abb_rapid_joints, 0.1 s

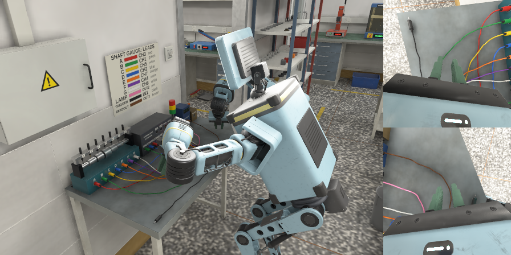R joints 147 20 -112 125 -85 96 -15, 410 -148 88, 20 -46 -87, -91 -40 0, 22. L joints 145 73 -107 135 -106 107 -55, 410 402 112, 19 46 -87, 92 -39 0, 22. Torso joints 324. Base. Camera -272 1227 829, 48 -76 -44, -85 -52 -3
T_ROB_R: MoveAbsJ [147.3,20.3,-111.6,124.6,-85.0,96.0,-15.4], vmax, fine, tool0;
T_ROB_R: g_MoveTo 22.2;
T_ROB_L: MoveAbsJ [145.3,73.1,-107.3,135.5,-106.4,106.7,-55.1], vmax, fine, tool0;
T_ROB_L: g_MoveTo 22.2;
Set_torso [323.9];
Set_base [0.0,0.0,0.0];

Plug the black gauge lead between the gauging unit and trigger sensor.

T_ROB_R: MoveAbsJ [147.3,17.2,-111.0,125.3,-79.5,95.9,-5.1], vmax, fine, tool0;
T_ROB_L: MoveAbsJ [144.8,82.2,-107.9,136.3,-109.4,108.4,-56.7], vmax, fine, tool0;
Set_base [0.1,0.0,0.0];
